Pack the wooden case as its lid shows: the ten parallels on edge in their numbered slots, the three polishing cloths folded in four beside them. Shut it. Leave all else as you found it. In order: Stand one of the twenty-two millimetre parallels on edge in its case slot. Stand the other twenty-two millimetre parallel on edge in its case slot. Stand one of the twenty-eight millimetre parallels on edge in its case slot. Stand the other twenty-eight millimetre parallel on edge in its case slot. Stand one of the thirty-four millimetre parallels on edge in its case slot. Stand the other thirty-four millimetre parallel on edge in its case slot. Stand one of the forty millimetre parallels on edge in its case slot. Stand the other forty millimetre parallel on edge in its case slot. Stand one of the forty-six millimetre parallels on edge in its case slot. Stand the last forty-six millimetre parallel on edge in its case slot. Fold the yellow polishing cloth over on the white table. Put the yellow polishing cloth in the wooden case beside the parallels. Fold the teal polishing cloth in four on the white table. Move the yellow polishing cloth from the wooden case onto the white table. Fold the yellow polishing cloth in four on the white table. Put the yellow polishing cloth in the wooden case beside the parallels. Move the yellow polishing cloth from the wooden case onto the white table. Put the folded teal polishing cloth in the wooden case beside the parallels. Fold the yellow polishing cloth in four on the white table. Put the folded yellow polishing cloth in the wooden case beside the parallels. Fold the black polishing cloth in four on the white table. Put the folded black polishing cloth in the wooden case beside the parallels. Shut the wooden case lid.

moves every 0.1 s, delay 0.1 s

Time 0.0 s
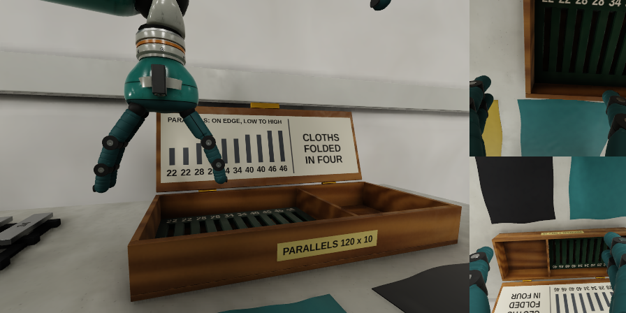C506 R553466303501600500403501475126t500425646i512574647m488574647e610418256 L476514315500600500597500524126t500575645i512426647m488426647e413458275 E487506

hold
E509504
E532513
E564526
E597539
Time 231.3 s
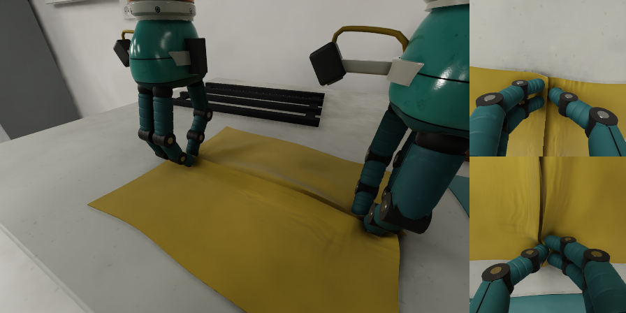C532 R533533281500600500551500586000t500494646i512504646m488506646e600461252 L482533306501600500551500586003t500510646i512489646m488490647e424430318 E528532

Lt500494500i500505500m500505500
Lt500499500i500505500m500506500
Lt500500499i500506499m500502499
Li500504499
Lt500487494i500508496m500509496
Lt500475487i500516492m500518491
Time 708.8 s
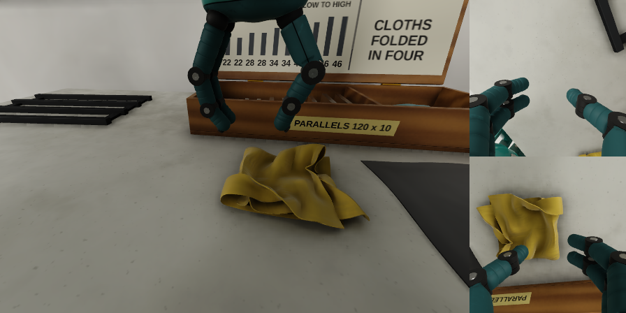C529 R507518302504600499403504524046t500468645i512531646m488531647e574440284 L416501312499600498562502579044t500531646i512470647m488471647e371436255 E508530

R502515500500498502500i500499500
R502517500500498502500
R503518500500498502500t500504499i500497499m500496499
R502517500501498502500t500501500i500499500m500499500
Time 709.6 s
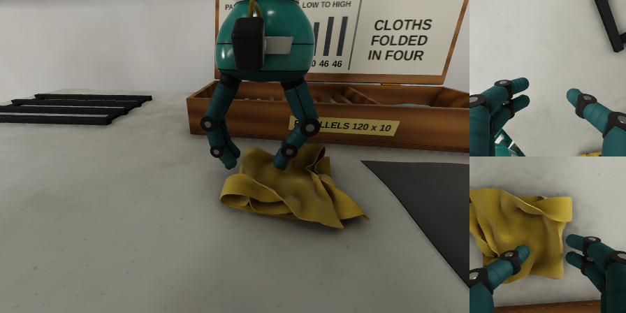C529 R509531302500600500402500519042t500470645i512529646m488529647e577448286 L416501312499600498562502579044t500531646i512470647m488471647e371436255 E508530

R500507500
R500506500
R500505500
R500504500
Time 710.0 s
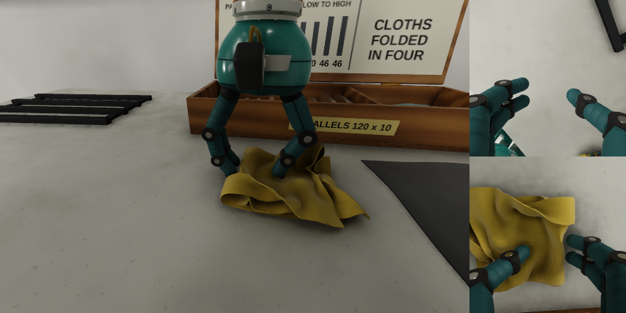C529 R509533302500600500402500519042t500470645i512529646m488529647e577449286 L416501312499600498562502579044t500531646i512470647m488471647e371436255 E508530

R500503500
Rt500499500
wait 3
R500502500
Rt500499501
hold
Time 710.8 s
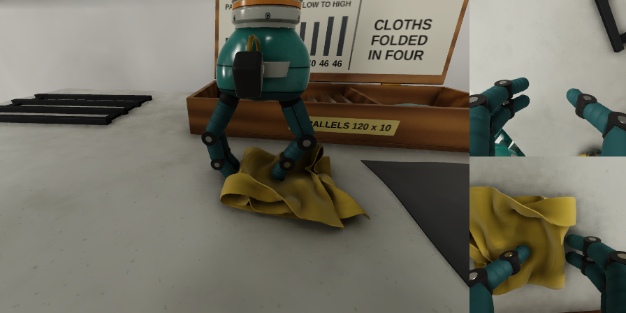C529 R509534302500600500402500519043t500470645i512529646m488529647e576450286 L416501312499600498562502579044t500531646i512470647m488471647e371436255 E508530

hold
Rt500505500i500495500m500495500
hold
Rt500505500m500495500
Rt500505500i500495500m500495500
Rt500505500m500495500
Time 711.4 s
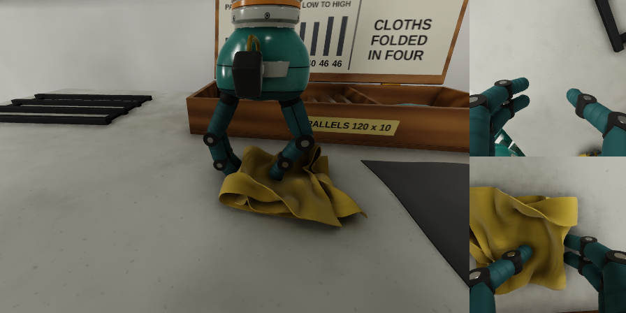C529 R509534302500600500402500519035t500473645i512525646m488525647e576450286 L416501312499600498562502578044t500531646i512470647m488471647e371436255 E508530

Rt500505500i500496500m500495500
Rt500505500i500495500m500495500
Rt500505500m500495500
Rt500505500i500495500m500495500
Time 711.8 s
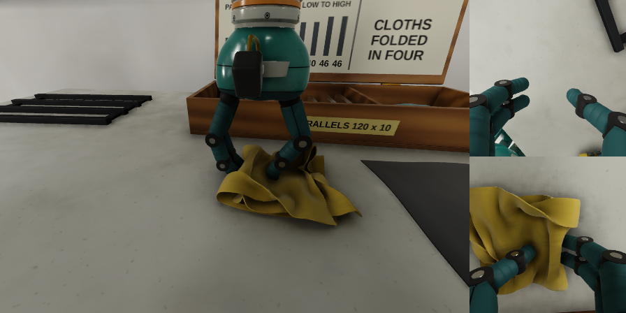C529 R509534302500600500402500519026t500477645i512521646m488520647e576450286 L416501312499600498562502578044t500531646i512470647m488471647e371436255 E508530

Rt500505500i500495500m500494500
Rt500505500i500495500m500494500
Rt500505500i500495500m500494500
Ri500495500m500494499
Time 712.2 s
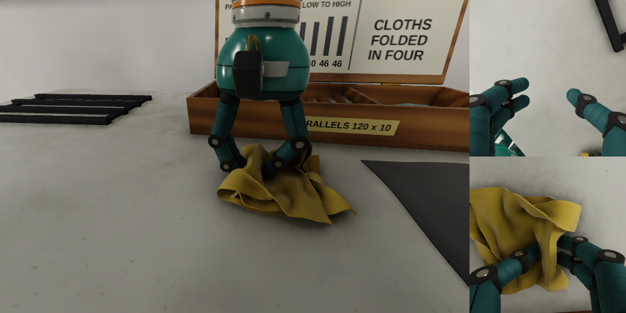C529 R509534302500600500402500519016t500482645i512516647m488515647e576450286 L416501312499600498562502578044t500531646i512470647m488471647e371436255 E508530

Rt500505500i500495500m500494499
Rt500505500i500494500m500494500
Rt500499500i500494500m500494500
Rt500499500i500493500m500494500
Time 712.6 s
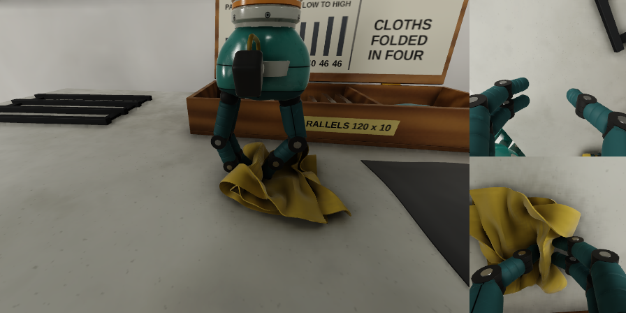C529 R509534302500600500402500519009t500485646i512512647m488510647e576450286 L416501312499600498562502579044t500531646i512470647m488471647e371436255 E508530

Ri500493499m500492499
Ri500492499m500492499
Ri500492499
Rt500504499i500495498m500495498
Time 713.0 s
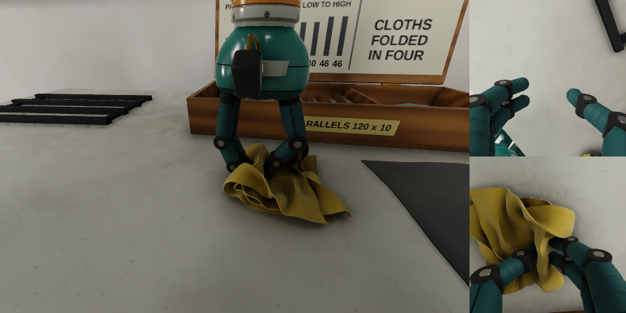C529 R508534302500600500402500519006t500483646i512507648m488506648e576450286 L416501312499600498562502579044t500531646i512470647m488471647e372436255 E508530

Rt500508497i500493496m500492496
Rt500511496i500492495m500491495
Ri500492496
Rt500510497
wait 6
R501501500t500510497m500490496
R501499500i500491496
R501497499
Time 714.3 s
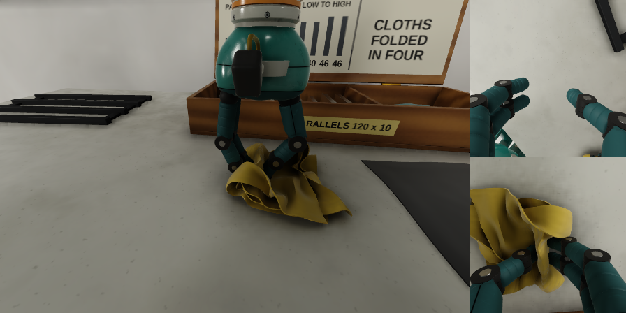C529 R509534302500600500402500519004t500484645i512506647m488505648e576450286 L416501312499600498562502579044t500531646i512470647m488471647e371436255 E508530

R501494499
R501491500m500490495
R502490500
R503489500
